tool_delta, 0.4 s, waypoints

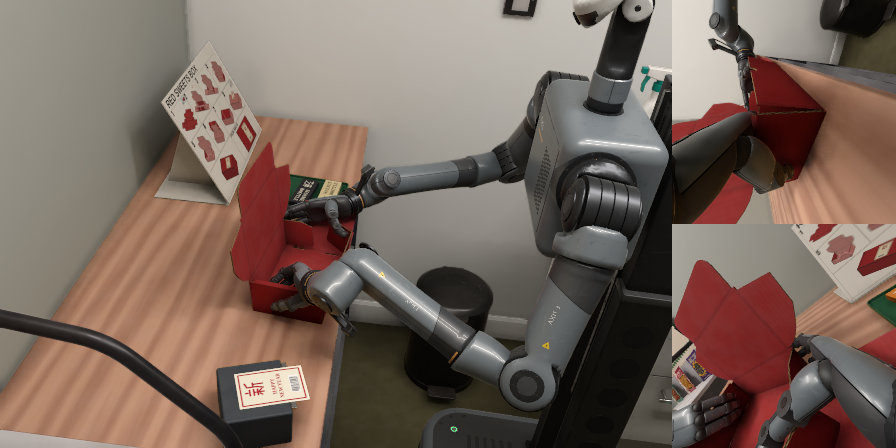R -8 870 1234, -26 19 -95, -96 8 28, 96, tips 19 -30 111, 31 125 111, 6 126 112, -20 125 109. L -61 898 1026, -70 70 14, -19 1 -98, 9, tips 16 -37 122, 25 -62 123, 6 -61 124, -14 -60 120. Base. Camera 931, 3 56 82, 100 -6 0

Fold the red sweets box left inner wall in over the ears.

R497500501500500499500t497498499i500500500m500500500r500500500 L501501502510507491492t506470485i499516494m500512495r500505498 B500500500
